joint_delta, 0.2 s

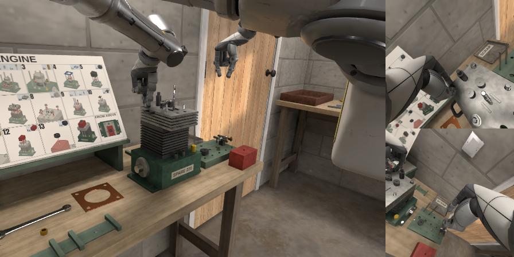R joints 110 81 -109 134 61 -58 87, 592 -247 352, 0 0 -100, 100 -1 0, 11, tips 15 31 134, 16 70 135, 7 47 80, -11 44 71. L joints 93 43 -94 106 56 -58 82, 697 16 255, -1 0 -100, -97 26 1, 1, tips 17 -38 134, 17 -63 134, 7 -47 72, -11 -44 64. Torso joints 692. Base. Camera 42 512 422, 64 -71 -29, -73 -68 6

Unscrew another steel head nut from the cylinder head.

R500500500500500500499501t500501500i500499500m500500500r500500499 L510438511478514309738499t501490497i501506498m500500497r500500498 B500500500
